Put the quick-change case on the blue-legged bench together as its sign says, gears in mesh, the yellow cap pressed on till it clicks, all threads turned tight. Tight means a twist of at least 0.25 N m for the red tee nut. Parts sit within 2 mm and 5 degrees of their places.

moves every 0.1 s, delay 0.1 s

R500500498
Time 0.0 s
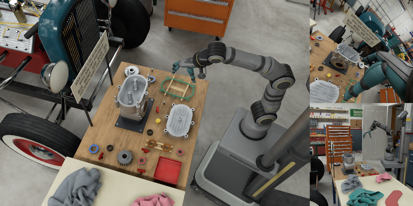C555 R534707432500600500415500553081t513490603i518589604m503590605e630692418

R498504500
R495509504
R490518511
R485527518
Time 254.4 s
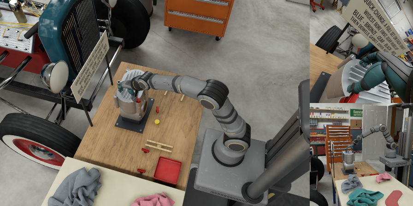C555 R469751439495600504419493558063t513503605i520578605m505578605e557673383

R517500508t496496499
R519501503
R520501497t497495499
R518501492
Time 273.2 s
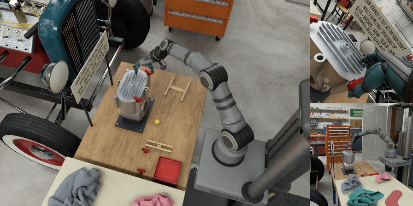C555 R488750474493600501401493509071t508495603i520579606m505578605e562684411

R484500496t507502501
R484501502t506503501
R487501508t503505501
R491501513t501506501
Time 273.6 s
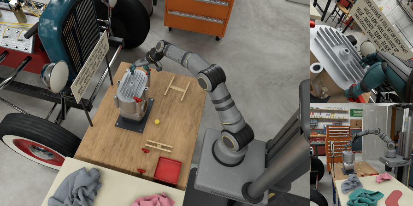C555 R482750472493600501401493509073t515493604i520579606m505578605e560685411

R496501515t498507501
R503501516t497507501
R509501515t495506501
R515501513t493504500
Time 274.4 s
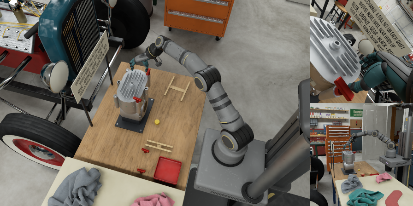C555 R483750480493600501401493510060t513506605i520579606m505578605e559691416

R516501487t499492499
R509501483t502492499
R503501481t504493500
R496501481t505495500e490499493
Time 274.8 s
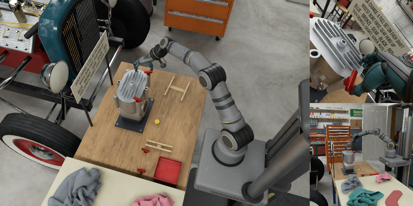C555 R488750478493600501401493509066t507500604i520579606m505578605e562686413

R491501484t506497500e487504495
R487501489t507500500e484509499
R485500494t507502501
R484500500t506503501
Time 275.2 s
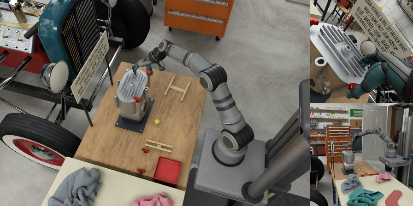C555 R486751473493600501401493509072t510494603i520579606m505578605e561684410

R485500506t504504501
R489501511t502506501
R495501514t499507501
R499501511t497508501
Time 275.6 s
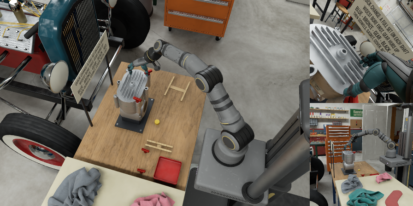C555 R480750474493600500401493509072t518494604i520579606m505578605e558688412

Rt495507501
Rt494505501
Rt493503500
Rt493501500
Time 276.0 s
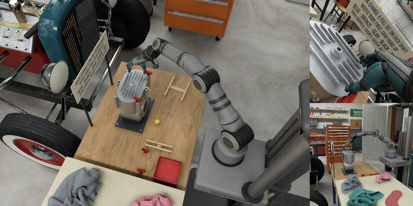C555 R479750476493600501401493510065t517501605i520579606m505578605e557691413

hold
Rt494498500
Rt495497499
hold
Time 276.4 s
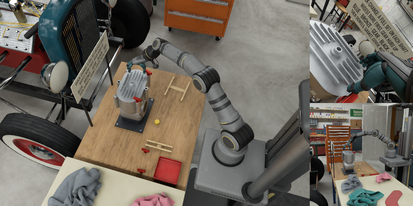C555 R479751477493600501401493510063t513503605i520579606m505578605e557691414

R505501503t497497499
R508501508t497496499
R513501511
R517501511t497495499
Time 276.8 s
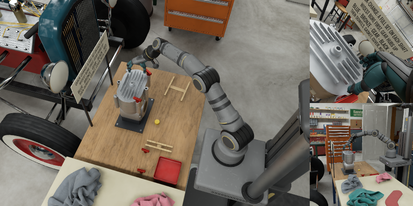C555 R480751478493600501401493510064t512502605i520579606m505578605e557692415

R520501506t498495499
R521501501t499494499
R520500495t500493499
R517501489t501494499
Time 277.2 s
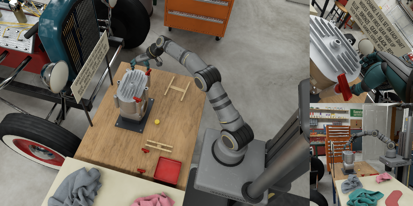C555 R484751481493600501401493510065t509501604i520579606m505578605e559691415

R512500485t503495499
R507501481
R500500481t505497500
R494501482t505499501
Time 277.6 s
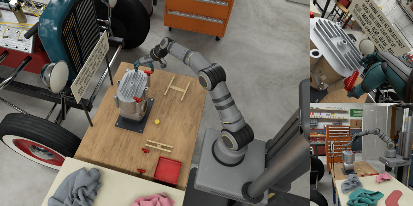C555 R488751477493600501401493509070t509496603i520579606m505578605e562686412

R489500486t506500501
R486501491t506503501
R485500496t505505501
R486501501t504506501
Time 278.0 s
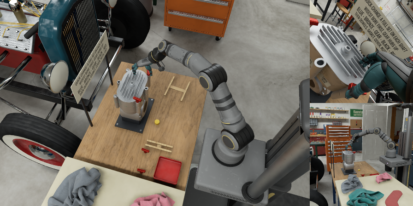C555 R485751472493600501401493509073t512493604i520579606m505578605e561684410

R489500505t502507501
R492501507t500508501
R495501508t498509501
R498501508t495510501
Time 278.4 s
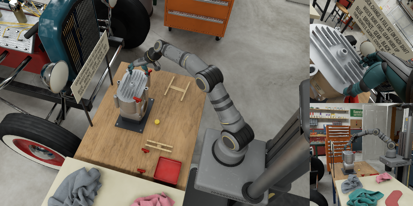C555 R481751473494600500401494509072t518494604i520579606m505578605e558687412

R500500506t493510501
Rt491510501
Rt489511501
Rt488511501
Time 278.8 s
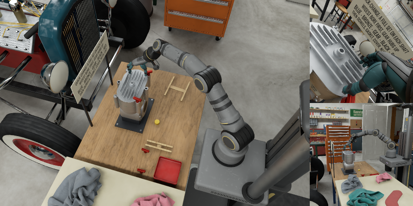C555 R480751475494600500401494510070t521496604i520579606m505578605e557689413

Rt486512501
Rt485513501
Rt484513501
Rt484513500
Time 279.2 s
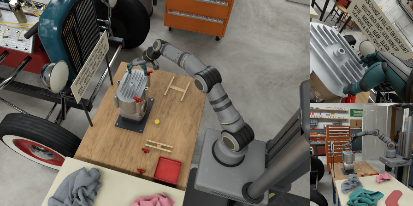C555 R480751475493600500401493510069t519497604i520579606m505578605e557689413

R502501504t484514500
Rt483514499
Rt483514499
Rt483514499
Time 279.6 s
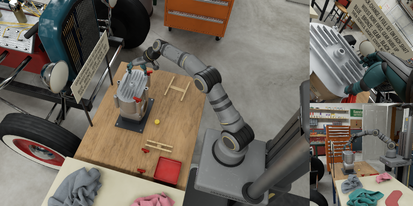C555 R479751474494600500401494510068t517498605i520579606m505578605e557689412

Rt482513499
Rt482513498
R503500502t482513498
R505500497t482513498
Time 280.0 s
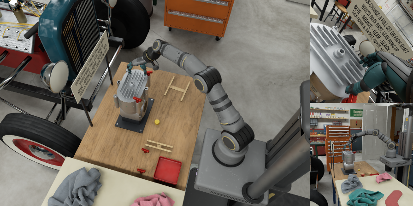C555 R479751474494600500401494511067t515499605i520579606m505578605e557689412

R508497493
R511491491t484511498
R512482491500498501500t498507500i500496500m500495500
R511471493500496500500t505506500i500491500m500489500
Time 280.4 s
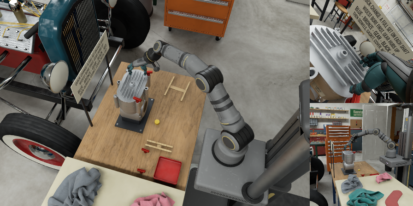C555 R481750472493600500401493510060t507506604i520579606m505578605e559686410

R513466489500493500500t507508500i500489500m500488500
R518467480500489500500t506509500i500490500m500488500
R525476467500485501500t503503500i500489500
R532487456499482501500t502502500i500495500m500495500
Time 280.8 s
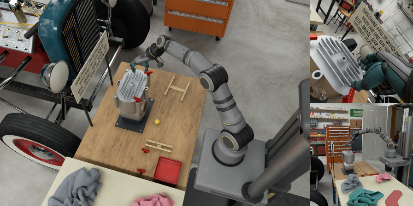C555 R484740469493600500400493504040t511515604i520568606m505566605e563681407

R536500449499480501500t501502500i500494500m500496500
R536513446499480500500i500499500m500498500
R533524447499481500500t500500501i500497500m500498500
R528532447499482500500t500501500
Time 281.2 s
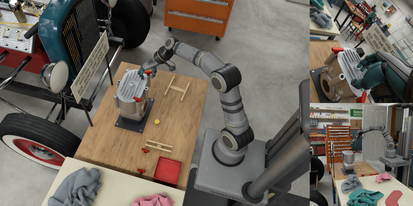C555 R495738453492600498402492483031t513517604i520561606m505561605e571672399

R522538448499483500500t500506499i500495499m500496499
R516542448499485500500t500502500i500499500m501500500
R510543449499486500500
R504543448499487500500i500502500m500502500
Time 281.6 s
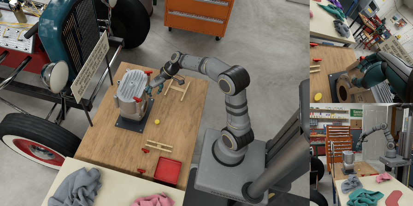C555 R503751434492600496408491462025t513520604i520558605m506558605e575668393

R499540447500487500500t500499500
R494538445500488500500
R491534443500489500500
R488531442499491500500
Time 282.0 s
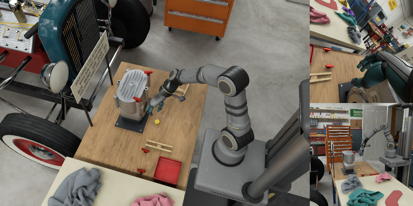C555 R503763418493600495414491450028t513519605i520560605m505560605e574669393

R486527444500492501500
R486523448500494501500
R488518457500495501500
R492513467
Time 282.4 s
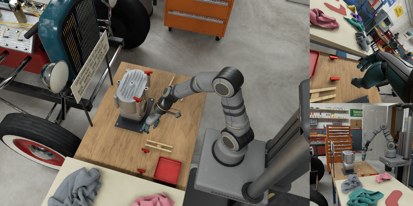C555 R498772399493600494419491442028t513519605i520560605m505560605e570670393

R495508478499498500500
hold
R500502496500499500500
hold
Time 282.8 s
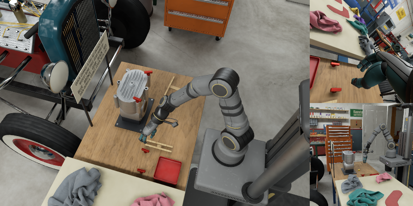C555 R495776390493600493421490440028t513519605i520560605m505560605e567671393

R502500500
hold
hold
B500493500
B500481499
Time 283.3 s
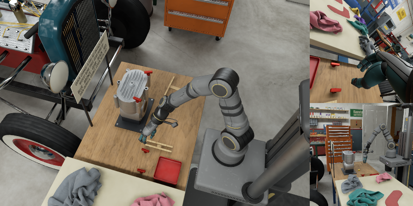C555 R495776390493600494421491439028t513519605i520560605m505560605e567671393

B500466499
B500453499
B500443499
B500437498
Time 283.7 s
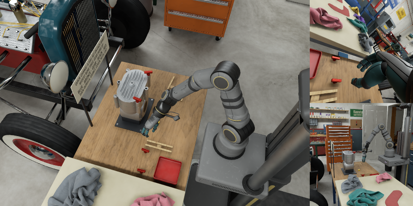C555 R498776402493600494421491439028t513519605i520560605m505560605e570671405

B500436498
B500439498
B500445499
B500456499
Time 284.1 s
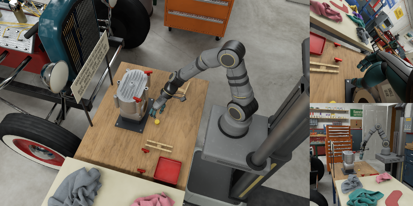C555 R507775429493599493421490440028t513519605i520560605m505560605e577671430

B500469499
B500484500
hold
hold
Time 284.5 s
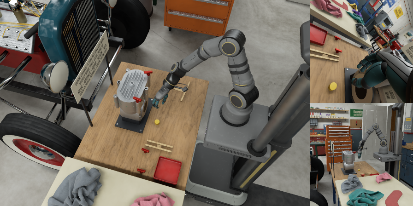C555 R510776441493600493421490440028t513519605i520560605m505560605e580671443

hold
hold
hold
hold
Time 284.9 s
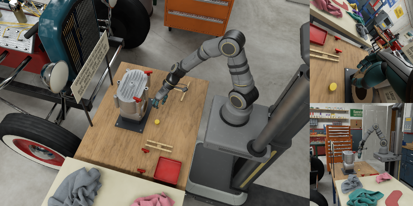C555 R509776441493600494421491440028t513519605i520560605m505560605e580671443

R500503492500498500500
R498506483500496500500
R494511469500493500500
R491515457500490501500
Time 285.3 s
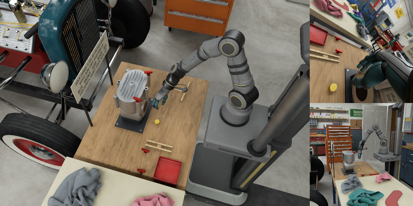C555 R509777439493600493422491439028t513519605i520560605m505560605e579672443

R489518446500487501500
R488519438500484501500
R486519433500483501500
R484519431500482501500
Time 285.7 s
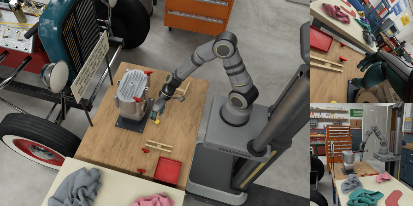C555 R506782423494600492431490429028t513519605i520560605m505560605e573675444

R482519432499483501500
R480520433499483501500
R478521434499482501500
R477524435500482501500
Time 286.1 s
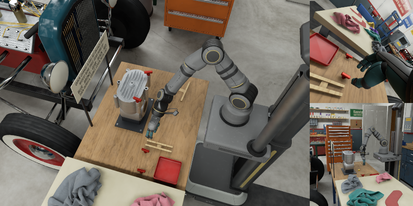C555 R499789398495599490449489415028t513519605i520560605m505560605e558686439

R477527437500482501500
R478530439500482501500
R479532446499483501500
R482533454499485501500
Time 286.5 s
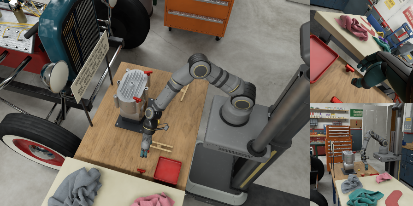C555 R492797379497599489466489407028t513519605i520560605m505560605e548695431

R488530468500488501500
R493524480500492501500
R497515490500495501500
hold
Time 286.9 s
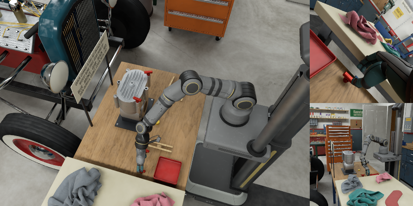C555 R487807367498599488481488403028t513519605i520560605m505560605e541709421

hold
hold
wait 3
R500501498
hold
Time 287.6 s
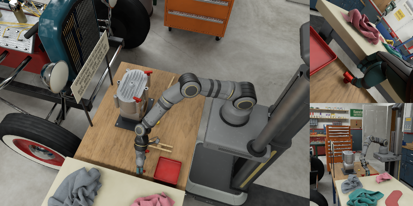C555 R487809366498599488483488402028t513519605i520560605m505560605e541711421

hold
hold
R501503500500502500500
R501507500500503500500
R502513500500504500500e498508500
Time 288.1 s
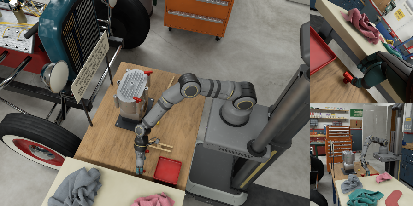C555 R487809366498599488482488402028t513519605i520560605m505560605e541711421

R502517500501504500500e497511500
R501518500501503500500
R501516500t500504500i500498500m500498500
R501511499500501500500t500506500i500495500m500496500
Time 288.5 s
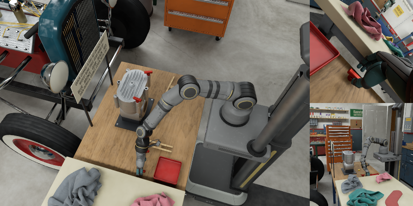C555 R487815366497599489478488403028t513519605i520560605m505560605e540714420

R501506499m500496500
Rt500505500i500495500m500496500
Rt500505500i500495500m500496500
Rt500505500i500495500m500496500
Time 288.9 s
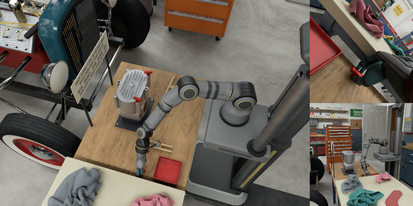C555 R487817366497599488478488403016t513526605i520554605m505555605e539716421

Rt500505500i500495500m500496500
Rt500504500i500495500m500496500
Rt500500499i500499500m500496500
Rt500503499i500498499m500499500
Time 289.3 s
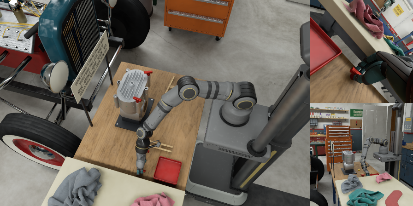C555 R487817366497599488478488403010t513528605i520550606m505551605e539716421

Rt501508498i499497499m500498499
Rt501514496i499494498m500497498
Rt501514495m500496497
R501494499i499493498m500495498
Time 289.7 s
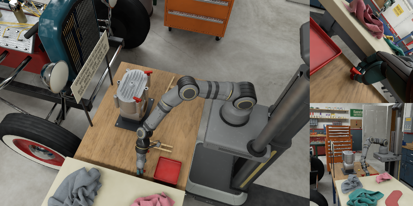C555 R487817366497599488478488403008t513530605i520550606m505551605e539716421

R500486500500501500500
R498472503500504500500t502512496m499494498
R496462509500508500500i498492497
R490453519500514500500
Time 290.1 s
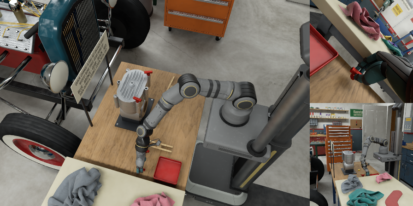C555 R486811367497599488475488404008t512531604i520550606m505551605e540712421

R486449528500518500500
R482447535500521500500
R481447538500522500500
R482448539500522500500e523464504
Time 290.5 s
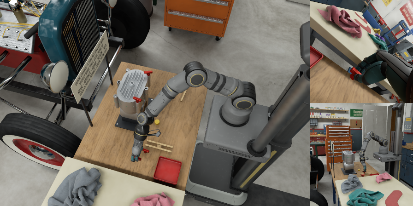C555 R481794376494599489456488411007t512530604i520549605m505551605e546699426

R483448539500522500500
R484447539500522500500
R484447539500523500500
R485447540500523500500
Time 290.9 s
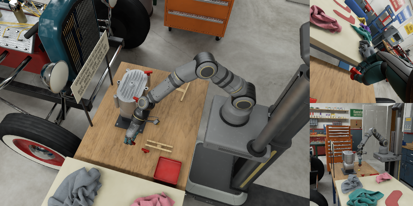C555 R475776390492599491435488425007t512530604i520549605m505551605e554686427

R485448541500523500500
R485449542501522500500
R484452544501522500500
R482455546501522500500
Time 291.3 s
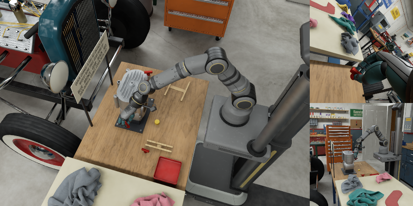C555 R469758404490599493417488445007t512530604i520549605m505551605e563678425

R481459549500523500500
R478466553500523500500
R477474555500523500500
R476486553500521500500
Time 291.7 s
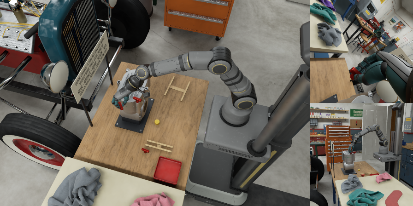C555 R462745422489599496406488468007t512530604i520549605m505551605e566675423

R478495547501519501500
R483505535501515501500
R489509523501511501500
R495508511
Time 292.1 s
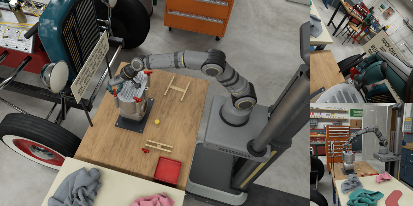C555 R454743437488599499401488489007t512530604i520549605m505551605e561679423

hold
R500501500
hold
hold
hold
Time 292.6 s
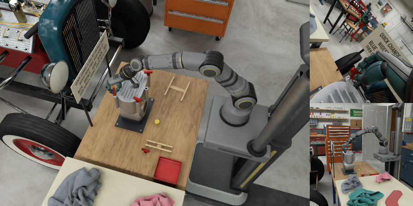C555 R453745439488599499401488492007t512530604i520549605m505551605e559681424

hold
hold
R502500498
hold
hold
R501500498
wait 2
R501501498500500499500
R502503499501500499500
R502506499
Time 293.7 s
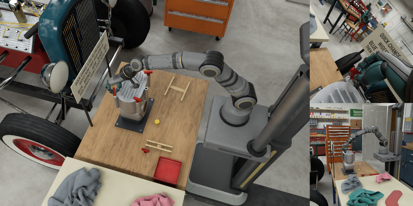C555 R453745439488599499401488492007t512530604i520549605m505551605e559681424

R502508499
R501508498
R501508498
hold
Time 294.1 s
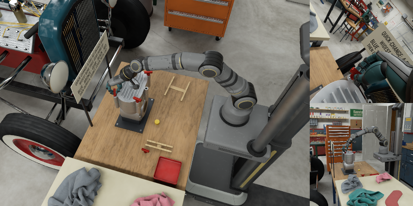C555 R453747439488599500401488492007t512530604i520549605m505551605e559681424

hold
hold
R499500499500500499500t501506498i500497499m500497499
R498499500t500499500i500499500m500499500
R496499500500500499500i500501500m500501500
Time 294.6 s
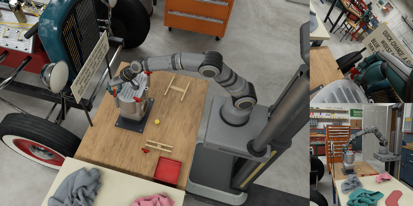C555 R453748439489599500401489492008t512530604i520549605m505551605e558681424

R494499499500500499500m500501500
R493500498t500501500i500502500m500502500
R493501496500500499500t500503499i500501500m500501500
R492502494500500499500t500499499i500506500m500506500
